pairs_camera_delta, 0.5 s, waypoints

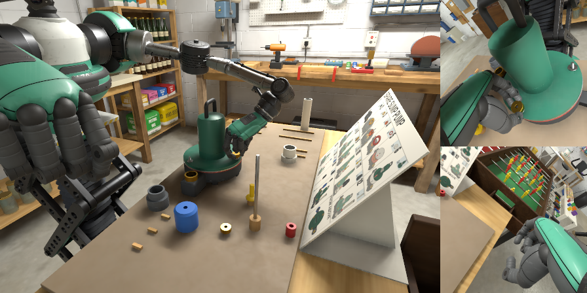R -143 32 241, 3 90 44, 94 13 -32, 14, tips 18 26 107, 17 68 108, 7 43 74, -10 41 66, -22 39 60. L 46 19 747, -11 84 53, 92 -12 38, 15, tips 14 -28 124, 25 -58 126, 6 -58 124, -9 -40 59, -21 -40 53. Base. Camera 1254, -3 -90 -43

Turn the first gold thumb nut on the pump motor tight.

R: position x=+0 y=+0 z=+0 grip=+1 thumb thumb_x=+0 thumb_y=+0 thumb_z=+0 index index_x=+0 index_y=+0 index_z=+0 middle middle_x=+0 middle_y=+0 middle_z=-1 ring ring_x=+0 ring_y=+0 ring_z=+0 little little_x=+0 little_y=+0 little_z=+0 | L: position x=+0 y=-1 z=+0 rotation rx=+0.1 ry=-0.1 rz=-0.1 grip=+9 thumb thumb_x=+1 thumb_y=+5 thumb_z=+0 index index_x=+0 index_y=-6 index_z=+0 middle middle_x=+0 middle_y=-5 middle_z=+0 ring ring_x=+0 ring_y=+0 ring_z=+2 little little_x=+0 little_y=+0 little_z=+1 | base forward=+0 left=+0 turn_left=+0.0
